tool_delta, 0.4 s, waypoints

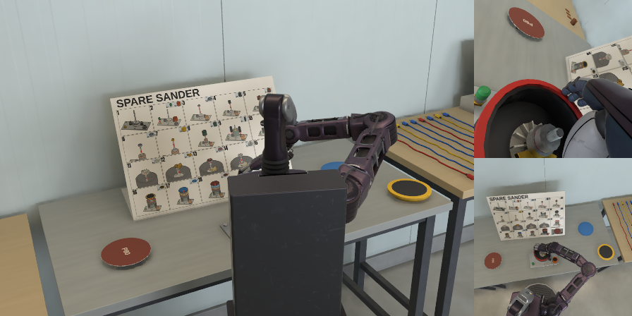R 45 804 1543, 0 100 0, -100 0 10, 81, tips 13 -28 92, 18 106 93, 3 106 94, -11 107 91, -25 103 73. Base. Camera 952, -1 42 91, 100 4 0

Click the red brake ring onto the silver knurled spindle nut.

R502500516t500500500i500500500m500500500r500500500l500500500 B500500500
